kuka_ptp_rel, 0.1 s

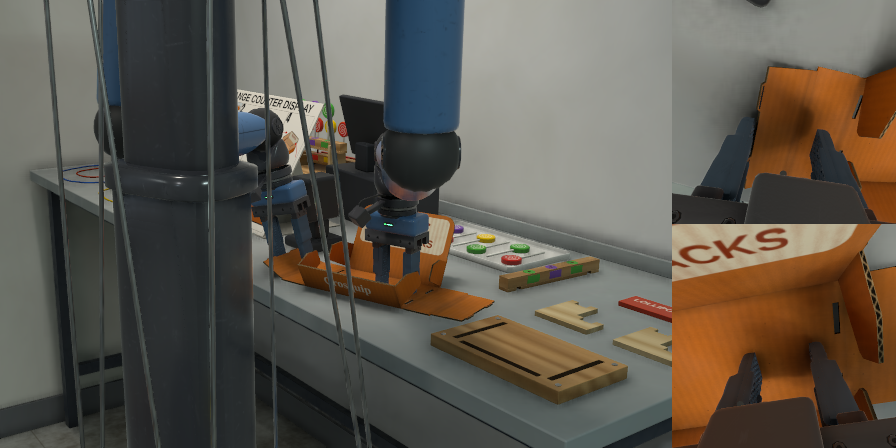R joints -32 -6 94 0 -87 37, 344 -49 15, 1 0 -100, -8 -100 0, 44. L joints 0 -15 104 12 -84 -2, 359 169 36, 10 -22 -97, -3 -98 21, 51. Torso joints 789. Base. Camera -890 -682 468, 83 50 -25, 52 -85 0

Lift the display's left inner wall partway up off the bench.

R: PTP_REL {A1 -0.06, A2 0.05, A3 -0.05, A4 -0.02, A5 -0.02, A6 0.06}
R: GRIP(44.0)
L: PTP_REL {A1 2.37, A2 0.71, A3 -0.43, A4 3.63, A5 -2.50, A6 -3.19}
L: GRIP(50.3)
